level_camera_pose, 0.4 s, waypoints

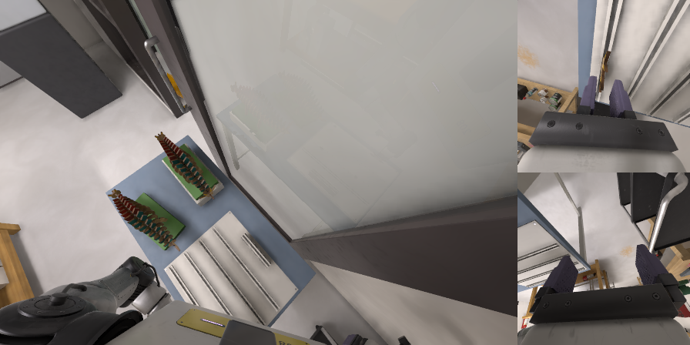R 317 736 -322, -14 95 -28, 60 -14 -79, 94. L -172 886 -327, -14 98 -13, 72 20 67, 24. Camera 981, 0 93 37, 100 0 0
R579684170486595472560486421094 L457721168486598487572520567024

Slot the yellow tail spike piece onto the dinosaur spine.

L454734167486598487572519567024
